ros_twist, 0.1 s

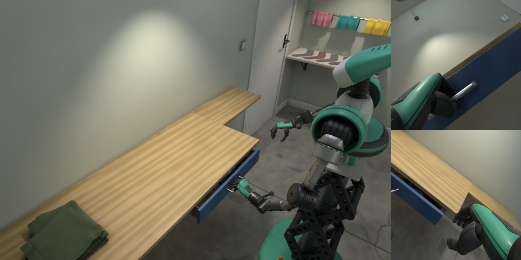R 347 -157 922, 12 12 -98, 98 12 14, 37, tips 15 21 124, 21 73 126, 4 73 125, -12 73 122, -27 75 109. L 424 203 770, 80 -20 -56, -54 14 -83, 0, tips 14 -38 123, 18 -46 123, 7 -45 62, -10 -43 55, -22 -42 51. Base. Camera -80 1282 1924, 49 -67 -56, -80 -60 1

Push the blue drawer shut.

right_twist: {linear: {x: 0.000, y: 0.000, z: 0.000}, angular: {x: 0.00, y: 0.00, z: 0.00}}
right_gripper: {position: 0.037}
right_thumb: {thumb_x: 0.000, thumb_y: 0.000, thumb_z: 0.000}
right_index: {index_x: 0.000, index_y: 0.000, index_z: 0.000}
right_middle: {middle_x: 0.000, middle_y: 0.000, middle_z: 0.000}
right_ring: {ring_x: 0.000, ring_y: 0.000, ring_z: 0.000}
right_little: {little_x: 0.000, little_y: 0.000, little_z: 0.000}
left_twist: {linear: {x: 0.008, y: 0.000, z: 0.000}, angular: {x: 0.00, y: 0.00, z: 0.00}}
left_gripper: {position: 0.000}
left_thumb: {thumb_x: 0.000, thumb_y: 0.000, thumb_z: 0.000}
left_index: {index_x: 0.001, index_y: 0.012, index_z: 0.000}
left_middle: {middle_x: 0.000, middle_y: 0.000, middle_z: 0.000}
left_ring: {ring_x: 0.000, ring_y: 0.000, ring_z: 0.000}
left_little: {little_x: 0.000, little_y: 0.000, little_z: 0.000}
cmd_vel: {linear: {x: 0.000, y: 0.000}, angular: {z: 0.00}}
